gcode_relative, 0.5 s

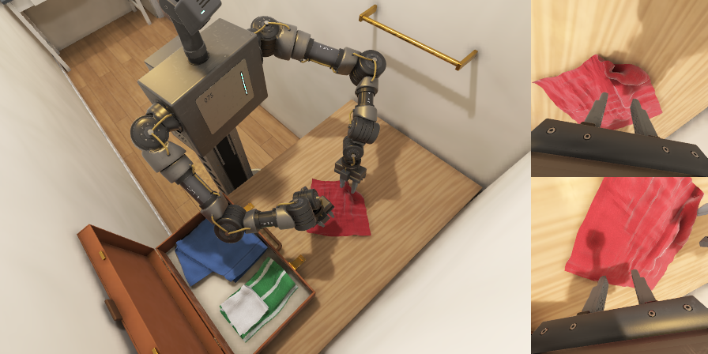R 549 -3 842, 27 24 -93, 17 94 30, 41. L 536 158 855, 17 -22 -96, 99 2 17, 41. Base. Camera 749 -359 1927, -41 28 -87, 74 66 -14

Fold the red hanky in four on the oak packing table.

T1 G91 G1 X-30.8 Y4.6 Z1.9 A-3.9 B-3.5 C15.8 S41.5
T2 G91 G1 X28.0 Y-4.6 Z-0.3 A3.8 B0.3 C-16.8 S40.6
